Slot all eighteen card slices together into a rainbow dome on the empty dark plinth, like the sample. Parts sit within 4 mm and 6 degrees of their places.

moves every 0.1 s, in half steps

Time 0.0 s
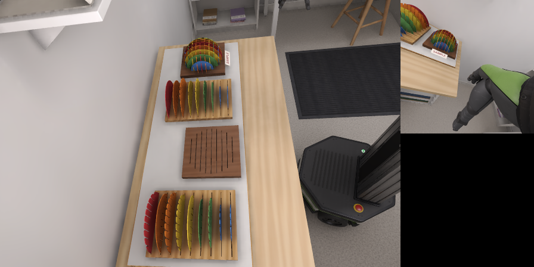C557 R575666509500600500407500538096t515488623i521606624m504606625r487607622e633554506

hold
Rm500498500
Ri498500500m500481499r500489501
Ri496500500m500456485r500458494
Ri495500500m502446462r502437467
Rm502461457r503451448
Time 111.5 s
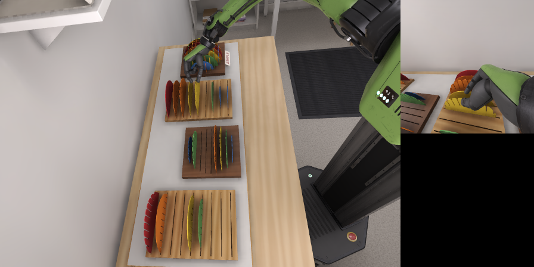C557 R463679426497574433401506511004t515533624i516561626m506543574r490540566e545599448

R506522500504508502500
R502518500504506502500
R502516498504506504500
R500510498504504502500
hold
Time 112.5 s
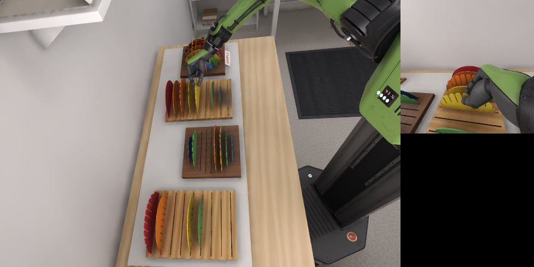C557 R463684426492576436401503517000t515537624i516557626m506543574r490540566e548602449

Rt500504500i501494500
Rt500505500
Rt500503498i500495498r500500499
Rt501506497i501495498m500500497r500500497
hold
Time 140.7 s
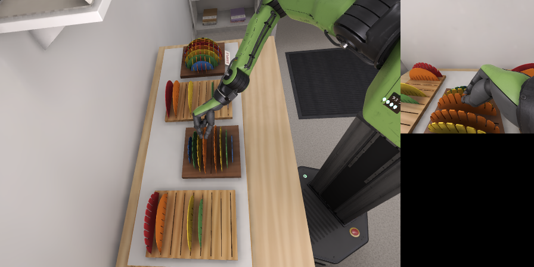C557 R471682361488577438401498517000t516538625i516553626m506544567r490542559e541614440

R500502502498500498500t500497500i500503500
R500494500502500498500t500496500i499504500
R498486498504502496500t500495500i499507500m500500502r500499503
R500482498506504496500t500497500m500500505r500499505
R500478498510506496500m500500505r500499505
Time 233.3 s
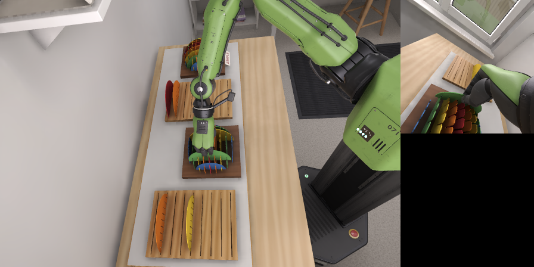C557 R477679342500600497483497401000t515538625i517550625m507544566r489542559e509579407

R500534498e502538498
R498520498e502524498
hold
hold
hold
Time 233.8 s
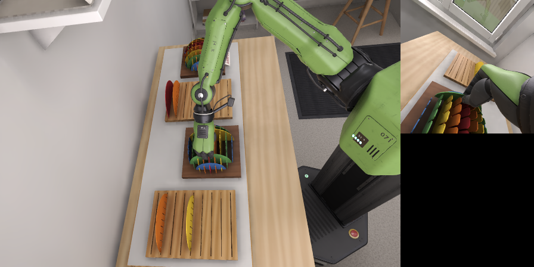C557 R477684342500600497483497401000t515538625i517550625m507544566r489542559e509584407

hold
hold
R502502500t500505499i500498500
R502504500502500502500t500501500i500500501
Rt500499500i500501500
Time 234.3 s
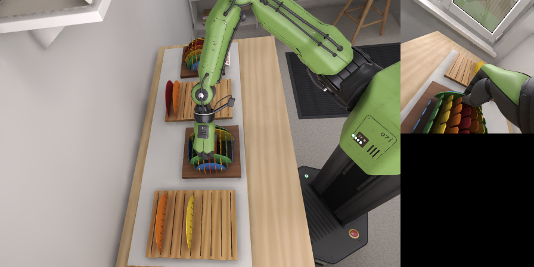C557 R477684342500600497483497401000t515538625i516552626m507544566r489542559e509584407

R500496500500500500500t501497500i500501500
R500484498498498496500t500496500i499503501
R500474496t500494499i498511501m500500502r500499501
R500478488500500500500t500493499i498514500m500500505r500499504
R499486484502506506500t500497499i499509499m500500506r500499505
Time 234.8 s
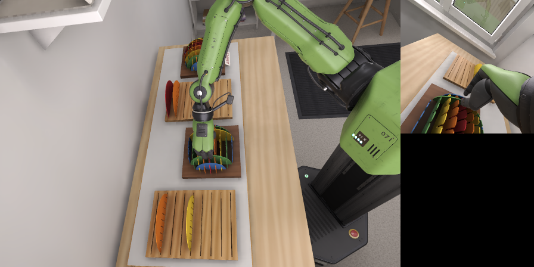C557 R477680341501600497484497401005t515531624i515558627m507544568r490541560e510582406

R500498488504508510500t500502500i500503498m500500505r500499505
R502510494508508510500
R502520496510506506500
R500522496510506504500m500500501r500500501
R500512498
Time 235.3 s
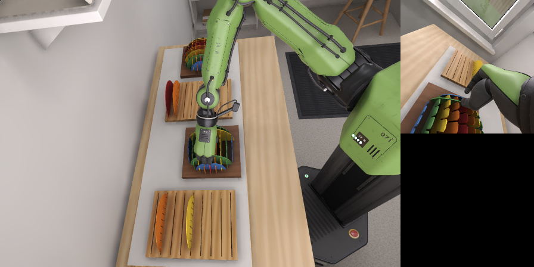C557 R477682339495600503478502402005t515532624i516561625m507544573r490540565e509579400

hold
R500496502498498498500
R498488502496496496500
R498478500496494492500
R496470504496490490500
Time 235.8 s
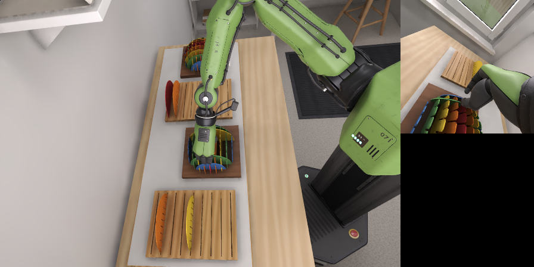C557 R477681339498600503480502402005t515533624i516561625m507544574r490540566e510578400

R481468517498478492500
R465472533500464496500
R454484552502452500500
R450494566502446500500
R453500578500442500500
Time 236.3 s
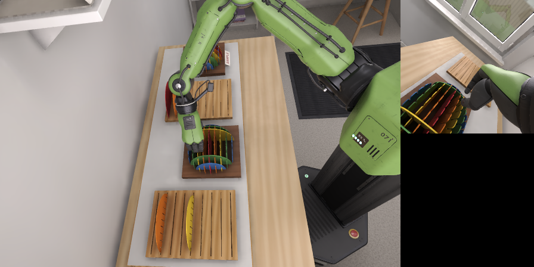C557 R468675349500600502515502401005t515533624i516561625m507544574r490540566e508581402

R457504586496440502500
R465510591492440502500
R473516593488442500500
R483516587488448500500
R489516572488456500500
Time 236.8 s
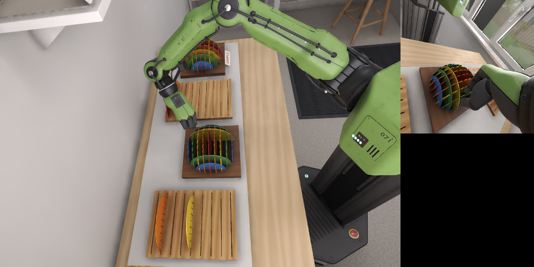C557 R459677371499600494559496419005t515533624i516561625m507544574r490540566e501594401

R496514552490468500500
R499514532494480500500
R501508514498490500500
hold
hold
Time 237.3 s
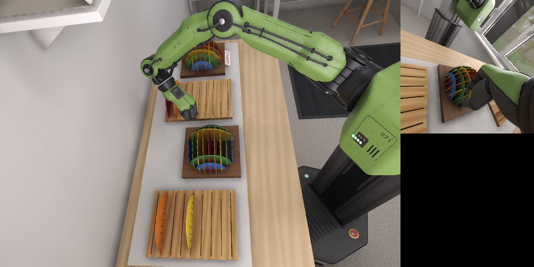C557 R458680381501599486575490435005t515533624i516561625m507544574r490540566e498599401

hold
hold
R500502500
hold
hold
hold
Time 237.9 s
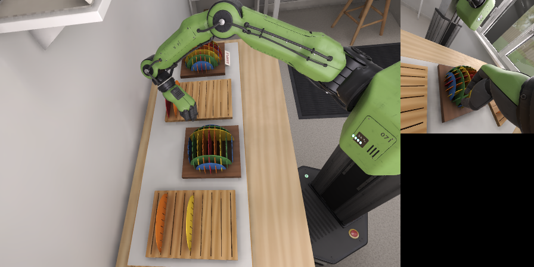C557 R458680381501599487575491434005t515533624i516561625m507544574r490540566e498599400

B500500503
B500500513
B500500527
R500500496 B500500541
B500500553
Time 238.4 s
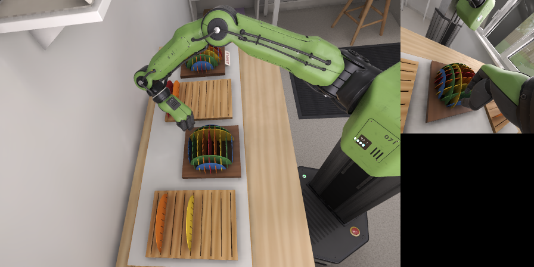C557 R455680367502599487581491441005t515533624i516561625m507544574r490540566e494599393

R500500496 B500500563
B500500569
B500500574
R500498498 B500500576
B500500574
